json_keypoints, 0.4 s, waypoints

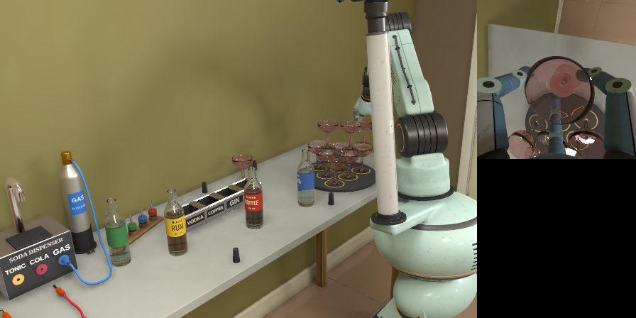R 514 -357 150, 35 -20 -91, -91 16 -38, 58, tips 0 -46 147, 35 20 147, -22 10 147. Base. Camera -843 1147 776, 79 -51 -35, -56 -83 -6
{"arm": {"points": [471.3, -333.8, 260.0, 549.0, -363.6, 165.2, 478.2, -351.4, 135.3], "thumb": [0.0, -45.9, 146.9], "index": [35.0, 20.3, 146.8], "middle": [-21.9, 10.5, 147.1]}, "base": [0.0, 0.0, 0.000]}

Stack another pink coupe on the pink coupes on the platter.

{"arm": {"points": [470.4, -324.7, 274.0, 540.8, -353.2, 176.0, 484.0, -343.7, 152.2], "thumb": [0.0, -41.4, 145.8], "index": [29.1, 15.5, 145.8], "middle": [-14.3, 7.6, 144.1]}, "base": [-0.2, 0.1, 0.000]}
